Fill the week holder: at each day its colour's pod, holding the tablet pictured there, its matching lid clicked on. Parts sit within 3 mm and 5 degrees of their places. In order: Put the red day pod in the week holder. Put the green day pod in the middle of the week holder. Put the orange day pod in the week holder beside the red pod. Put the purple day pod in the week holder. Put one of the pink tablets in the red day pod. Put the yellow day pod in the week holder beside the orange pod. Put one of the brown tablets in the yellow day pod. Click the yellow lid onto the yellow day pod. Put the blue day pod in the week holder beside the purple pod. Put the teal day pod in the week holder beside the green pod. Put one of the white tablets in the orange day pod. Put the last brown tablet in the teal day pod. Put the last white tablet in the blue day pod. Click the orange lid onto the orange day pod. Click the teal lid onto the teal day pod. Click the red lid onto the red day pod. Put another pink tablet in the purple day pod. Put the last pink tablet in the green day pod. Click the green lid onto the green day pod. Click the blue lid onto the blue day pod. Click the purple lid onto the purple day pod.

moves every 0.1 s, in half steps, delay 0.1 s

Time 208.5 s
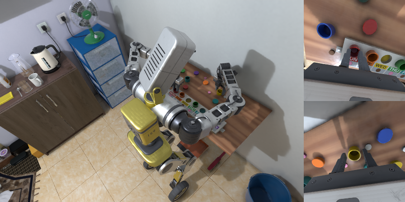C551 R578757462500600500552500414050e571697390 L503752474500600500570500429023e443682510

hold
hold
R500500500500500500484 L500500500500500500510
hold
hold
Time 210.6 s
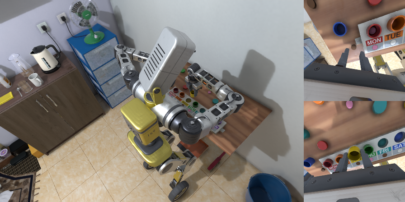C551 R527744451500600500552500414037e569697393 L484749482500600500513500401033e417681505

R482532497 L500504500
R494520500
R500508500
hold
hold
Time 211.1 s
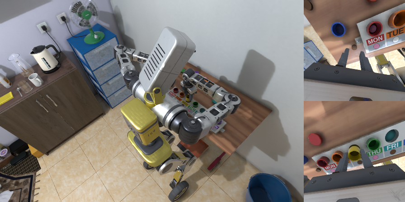C551 R523750450500600500552500414037e568699394 L484750482500600500510500400033e417681505

hold
R500508500 L500522500
R500516500 L500542500
R500518500 L500546500
R500518500 L500538500
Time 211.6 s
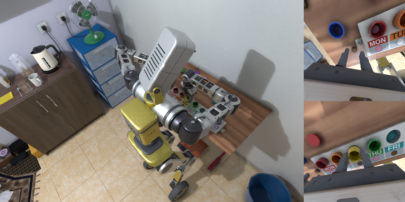C551 R523753450500600500552500414037e568700393 L484756482500600500510500400033e418682506

R500518500 L500524500
R500516500 L500512500
R500510500
hold
hold
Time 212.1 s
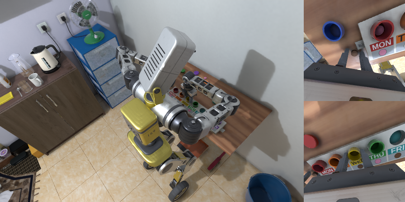C551 R523756450500600500552500414037e567702393 L484761482500600500510500400033e419684506

R502502500500500500514 L500500500500500500483
hold
hold
hold
R498492500 L500492500
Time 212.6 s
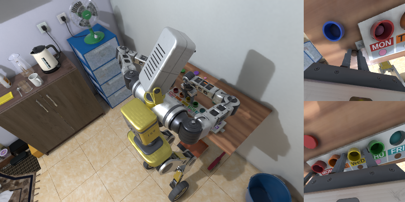C551 R523756450500600500552500414051e568702393 L484761482500600500510500400019e419684506

R498478500e502498502 L500480500
R510462495 L502462496e498486500
R527452486 L510442493e502476504
R552456474 L527436480
R577476460 L549448460
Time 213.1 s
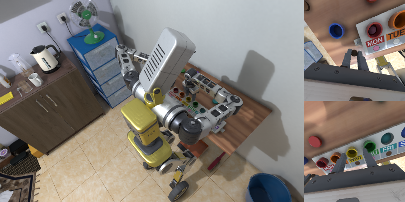C551 R527748448500600500552500414051e570699392 L485751480500600500510500401019e419681506

R593492453500498500500 L568466447
R597498451 L576486440
R595498451 L578498438
R595500451 L580500436e624494495
R597502451 L580502436e621494483
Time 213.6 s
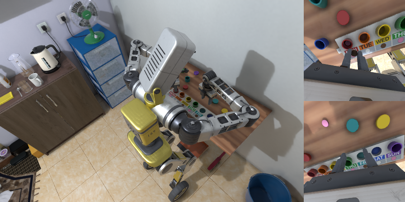C551 R555746434500600500552500415051e583695367 L506745463499600500510500400019e452678510

R595502449 L580506438
R587506454 L568516445
R572512465 L551530458
R548518476 L532534476500500498500
R525520488 L515528491
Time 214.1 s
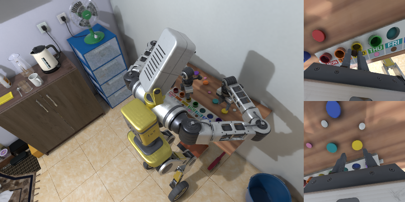C551 R576748423500600500553501415051e585694351 L523750450500600500510500401019e475681503

R510516493 L504516498
R502508498500498500500 L500508500
L498502500
hold
hold
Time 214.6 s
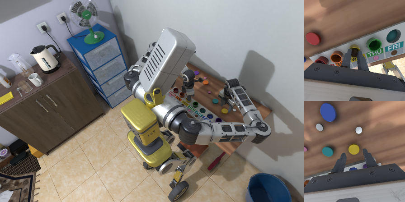C551 R577750422500600500553500415051e585695350 L523752450500600500510500401019e476683503

R498518502 L500500500500500500504
R498538502
R500542502
R500534500
R500520500
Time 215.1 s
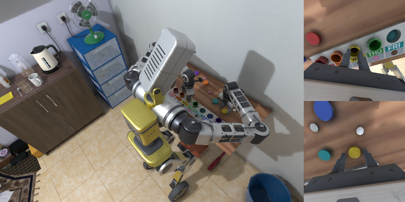C551 R577758422500600500553500415051e584698350 L523752450500600500510500401023e476683503

R500510500
hold
hold
hold
R500500500500500500478 L500500500500500500527
hold
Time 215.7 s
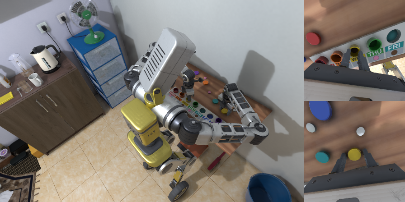C551 R577759422500600500553500415051e584699350 L523752450500600500510500401025e476683503

hold
hold
R500492500 L500492502
R500480500 L498478506500498500500
R496462502 L487470521500490500500
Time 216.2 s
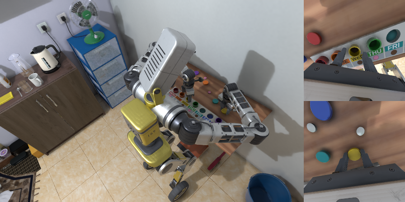C551 R577757422500600500553500415038e584698350 L523750451500600500511500401050e475681503

R490444505 L471472546500478500500
R473440514 L459478569500470500500
R446448526 L448488584500466500500
R429464537 L443498592500466500500
R419484542 L443502594500466500500e391492512
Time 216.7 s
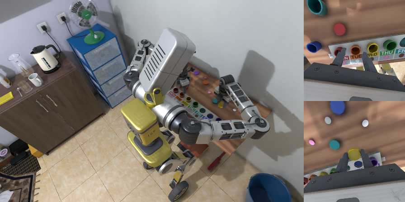C551 R567744428500600500553500415038e585694358 L511746470501600500537500407050e452679510

R415496544 L443502594500466502500e396496504
R413502544 L443500594500464502500e399504495
R413502544 L448506586500466500500e413506490
R415500542 L457514571502468500500e437504489
R415500542500500500500 L469518548502474502500
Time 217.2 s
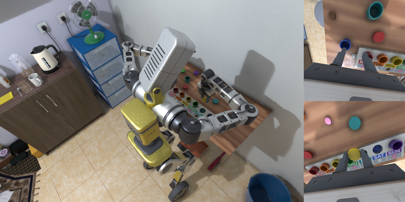C551 R543744440500600500553500415038e579695378 L497747493500600500565499424050e427679508

R415502544 L486518527500482500500
R423506542 L495516510500490500500
R436514533
R455518521
R479518512
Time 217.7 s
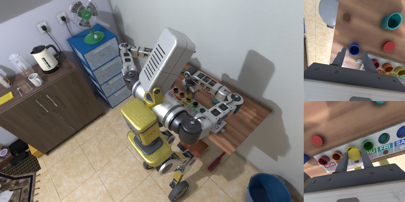C551 R525746449500600500553499415038e570697392 L495750497500600500571500430050e425680508

R492514505
hold
hold
hold
R502508500 L500518500
R502518500 L500536500
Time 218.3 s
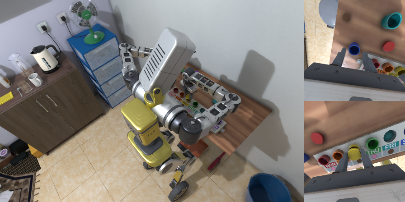C551 R523748450500600500553500415038e568698394 L495750497500600500571500430050e425681508

R502522500 L500536500
R500520500 L500524500
R500522500 L500512500
R500526500
R500532500
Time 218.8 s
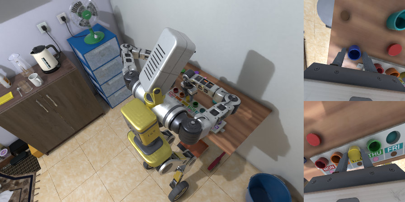C551 R523752450500600500553500415038e568700393 L495757497500600500571500430050e426682508

hold
R500518500
R500506500
R500502500
hold
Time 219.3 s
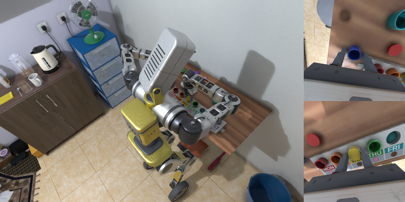C551 R523753450500600500553500415038e568700393 L495758497500600500571500430050e426683508

L500498500
hold
R500502500500500500514 L500500500500500500484
hold
hold
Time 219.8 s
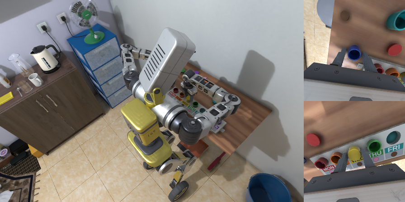C551 R523753450500600500553500415052e568700393 L495757497500600500571500430045e426683508

hold
R500498500 L500498500
R500486500 L500486500
R502468500 L502470500
R506444496 L505450492
R511430487e514474493 L515436479
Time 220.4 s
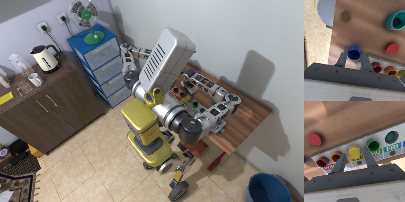C551 R524748450500600500553500415052e569696394 L495753497500600500571500430037e426681508

R533436463e532472468 L531442456
R556454438e552458436 L549458430e567480511
R571474425e556464414 L560478417e589482510
R574492420 L562494413e601490505
R574500418 L562502413e606494496
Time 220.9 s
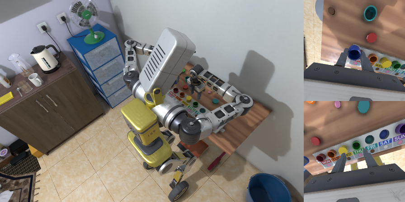C551 R537735436500600501553500415052e581689375 L507741480500600500571500430037e444677510

R574500418 L562502413
R574500418 L562500411
R574502418 L560500411
R574502418 L562500413
R574500418 L562500413
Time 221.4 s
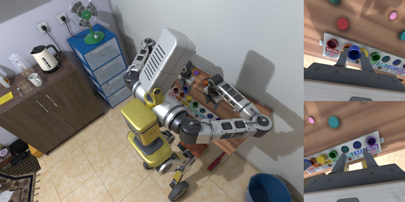C551 R557735413500600501553500415052e586688344 L523741456500600500571500430037e474677503

R574500418 L562500413
R576500420 L562500413
R576500420 L562500413
R574500418 L560500413e575498430
R574500418 L560506413
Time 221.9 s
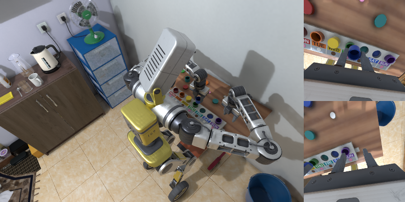C551 R578735391500600500553500415052e579686316 L540741432500600500571500430037e498678486

R574500420 L558514418
R563504431 L546528437
R550504446 L531538458
R534506465 L517536479
R519508481 L508526493
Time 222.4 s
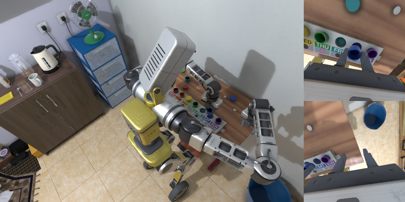C551 R594736373500600500553500415052e572683304 L552747415500600500571500430037e508681472

R507506491 L500514500
hold
hold
hold
L502506502
L502512502
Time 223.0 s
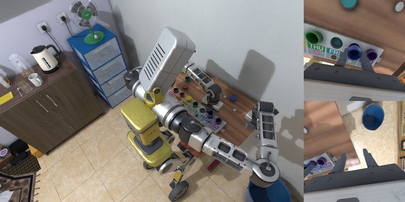C551 R596737370500600500553500415052e571683303 L553751414500600500571500430037e509684470

L500518502
L500518500
L500518500
L498516500
L500510500
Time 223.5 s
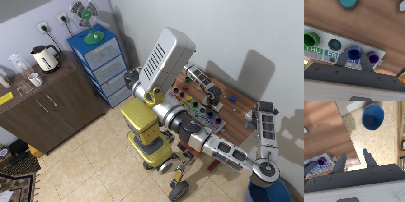C551 R596737370500600500553500415052e571683303 L553755415500600500571500430037e509686470

hold
hold
hold
R500500500500500500481 L500500500500500500513
hold
hold
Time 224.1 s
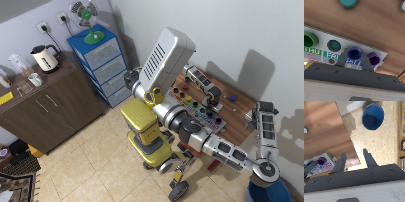C551 R596737370500600500553500415035e571683303 L553756415500600500571500430050e509686470

hold
R499500508 L500494500
R498502522 L500480500
R495504542500502500500 L498462506
R491506565500506500500 L493448519
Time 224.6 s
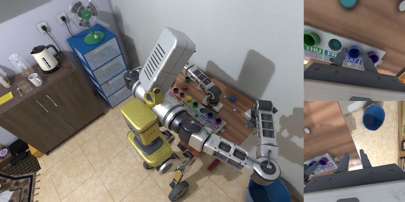C551 R596737375500600500553500415033e574684307 L553752415500600500571500430050e509684471

R488508585500508500500 L487452543500502500500
R485508601500508500500 L479470574
R486510609500508500500 L473488594
R484512609500508500500 L469498598
R484512609500508500500 L469500598500502500500
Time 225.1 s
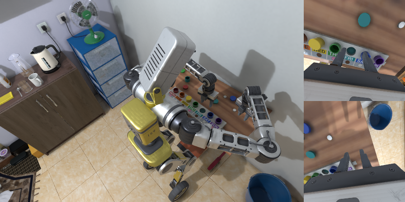C551 R592740403500600500546500411033e584690331 L547744435500600500571500429050e497679487

R486512609502506500500 L471500600
R486512609502506498500 L471500600
R486514609500508498500 L469502600500502502500
R484516609500508500500 L469502600
R486520607502508500500 L469500600
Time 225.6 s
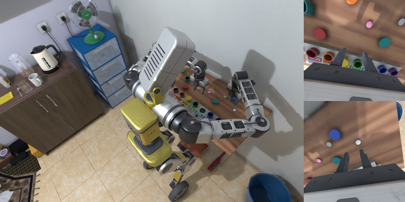C551 R588744433500600499540499408033e584693361 L539744462500600499569499428050e478679501

R487522597502508500500 L471500598
R490522581502506500500 L471500600502502500500
R492522557502504498500 L469502600
R496520532502504498500 L469502598
R499514514 L474508588
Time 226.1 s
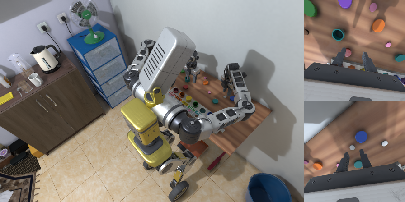C551 R585749452500600500534500406033e578694380 L530745490500600500568500427050e461679508

L479518572
R500502500500500500500 L486524549500502500500
L492524525
L499516508
hold
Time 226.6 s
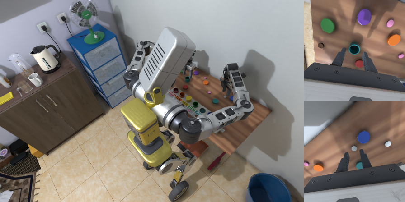C551 R585750452500600500534500406033e578695381 L527750502500600500568499426050e456682509

hold
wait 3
L502500498
hold
hold
hold
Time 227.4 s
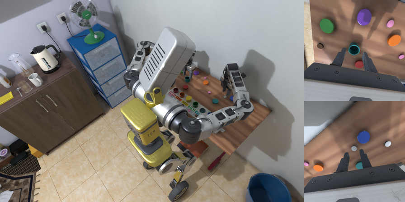C551 R585750452500600500534500406033e578695381 L527750501500600500568500427050e457682509

L500518500e504500500
L500536500
L500534502
L498524500
L498514500
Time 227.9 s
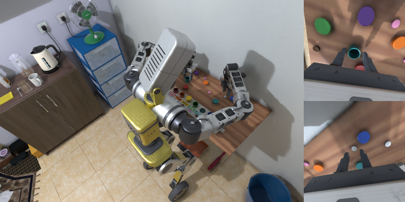C551 R585750452500600500534500406033e578695381 L527757501500600500568500427050e458684509

L500504500
hold
hold
L500500500500500500484
hold
hold
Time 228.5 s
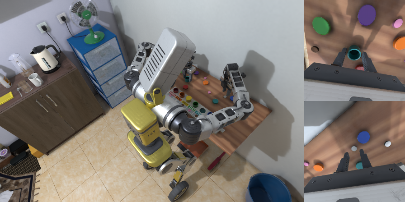C551 R585750452500600500534500406033e578695381 L527757501500600500568500427037e458684509

hold
L500498500500500500497
L500486500
L500470500
L501448492
L504434476
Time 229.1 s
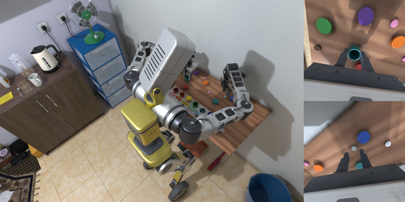C551 R585750452500600500534500406033e578695381 L527753501500600500568500427037e457683509

L512440447
L518458418
L521480402
L523494396e555488484
L523500396
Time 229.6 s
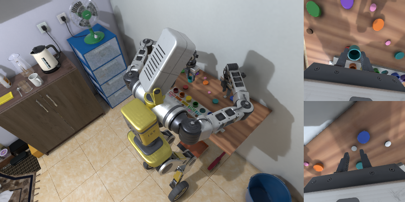C551 R585750452500600500534500406033e578695381 L532741479500600500568500427037e466677506

L523500396
L523500396
L523500396500500500500
L523500396
L521502396
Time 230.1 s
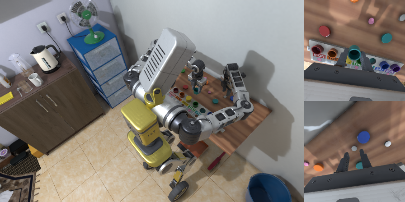C551 R585750452500600500534500406033e578695381 L538741450500600501568500427037e484676497

L521506396
L521512400
L518526422
L512540449
L504538474
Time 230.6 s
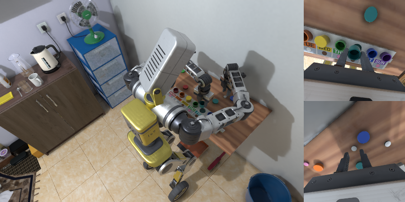C551 R585750452500600500534500406033e578695381 L543747427500600500568500427037e500680484

L501526492
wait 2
L500500500
hold
R500504500 L500502500
R500522500 L500508502
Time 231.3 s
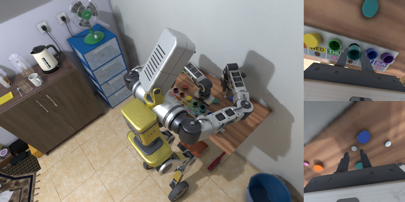C551 R585750452500600500534500406033e578695381 L543750426500600500568500427037e501682483

R502542502 L500514502
R502546502 L500518502
R500538500 L500520500
R500524500 L500518500
R500510500 L500516500
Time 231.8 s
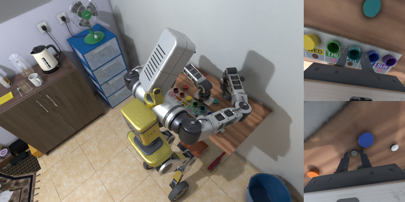C551 R585760452500600500534500406033e576700381 L543755426500600500568500427037e501685483

R500504500 L500510500
hold
R500500500
hold
R500500500500500500484 L500502500500500500513
R500500500
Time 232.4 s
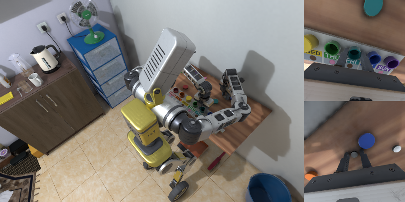C551 R585761453500600500534500406033e576700381 L543756426500600500568500427037e501685483

hold
hold
L500496500
R500500500500500500497 L500486500
L500470500
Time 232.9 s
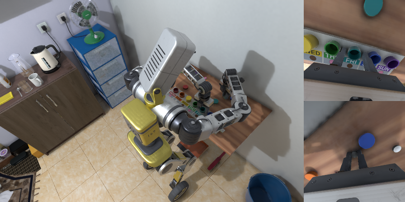C551 R585761453500600500534500406019e576700381 L543755426500600500568500427050e501685483

L496450506
L491438519
L478454550
L466478581
L459494595e423486566
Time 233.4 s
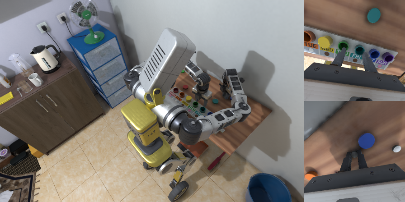C551 R585761452500600500534500406019e576700381 L538743437500600500568500427050e492678492

R500498500 L457500597
R500486500 L457500597
R498470500 L457500597
R492450501 L457500597
R482438503 L457500597
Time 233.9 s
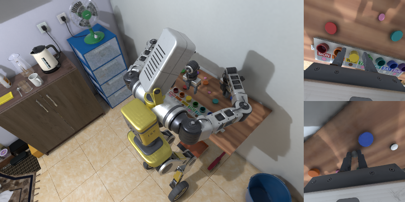C551 R585755453501600500534500406019e577697381 L527743464501600500568499427050e469677506

R454442505 L457500597
R424456509 L457500597
R409476513 L457500597500498502500e423498512
R403492513 L457500597e432492505
R399500511500500502500 L459502597
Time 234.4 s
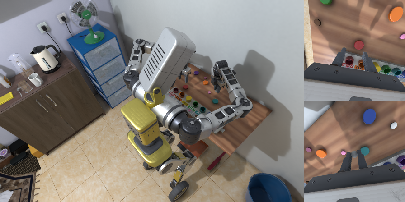C551 R565745455501600500534500406019e576694384 L515743491500600500568500427050e446677510

R401502511 L459500595
R401498513 L459500595
R401500513 L459508593502500500500
R401502513 L466520579
R401502513 L476528556
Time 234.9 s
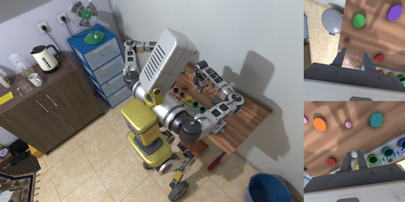C551 R537745459500600500534500406019e569696394 L504745515500600500568500427050e433679509

R401504513 L486528531
R405510511 L495522512
R424522509 L498512504
R448532508
R472532504
